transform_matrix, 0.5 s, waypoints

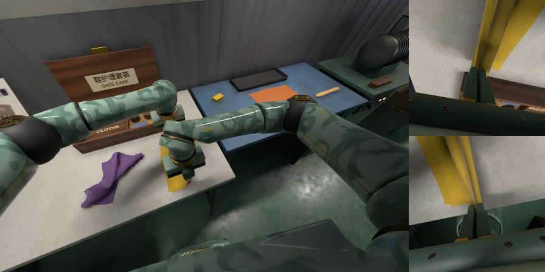R 358 -3 873, 0 0 -100, 17 -99 0, 3. L 573 34 875, 24 4 -97, -17 99 0, 3. Base. Head -12 52. Camera 147 -16 1349, 60 -13 -79, -21 -98 0
right matrix: 0.985 0.170 0.001 0.358 0.170 -0.985 0.003 -0.003 0.001 -0.002 -1.000 0.873; gripper: 0.003
left matrix: -0.956 -0.172 0.238 0.573 -0.166 0.985 0.044 0.034 -0.242 0.003 -0.970 0.875; gripper: 0.003
base: 0.000 0.000 0.000
head: -0.210 0.909

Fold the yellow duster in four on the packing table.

right matrix: 0.984 0.176 -0.007 0.367 0.176 -0.984 -0.001 -0.062 -0.007 0.000 -1.000 0.825; gripper: 0.004
left matrix: -0.952 -0.176 0.250 0.584 -0.170 0.984 0.043 -0.024 -0.253 -0.002 -0.967 0.827; gripper: 0.005
head: -0.209 0.909
